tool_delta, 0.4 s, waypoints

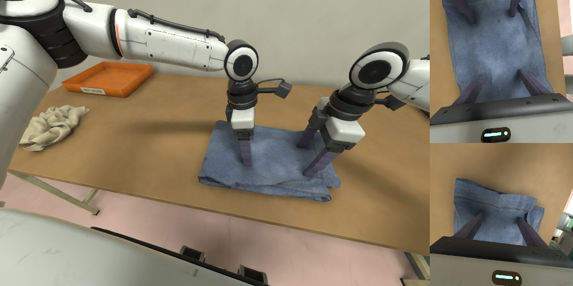R 272 350 257, 0 100 0, -21 0 -98, 96. L 108 349 291, 24 97 -4, -21 1 -98, 100. Base. Head 15 48. Camera 1182, 0 74 67, 100 0 0

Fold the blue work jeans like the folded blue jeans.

R499496504500500496501 L498502502501500496500 B500500500 E499500
